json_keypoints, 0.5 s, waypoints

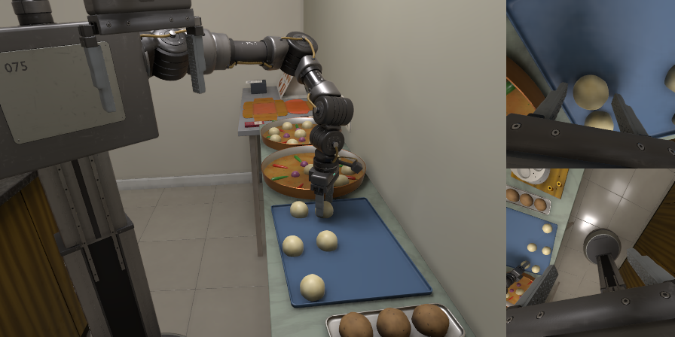R 481 64 487, 0 0 -100, 0 -100 0, 110. L 315 566 33, 0 0 -100, 40 -91 0, 71. Base. Camera 909 -89 578, -74 51 -43, 59 81 -6
{"right": {"points": [480.6, 64.5, 607.0, 480.6, 129.3, 486.9, 480.7, -0.7, 487.1]}, "left": {"points": [315.0, 566.3, 152.5, 333.2, 524.6, 32.6, 296.6, 607.5, 32.5]}, "base": [0.0, 0.0, 0.000]}

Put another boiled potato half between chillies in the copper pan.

{"right": {"points": [480.5, 64.1, 607.0, 480.5, 128.9, 486.9, 480.5, -1.1, 487.1]}, "left": {"points": [314.0, 565.9, 140.8, 331.2, 528.0, 20.8, 297.6, 604.0, 20.8]}, "base": [-0.2, 0.0, 0.000]}
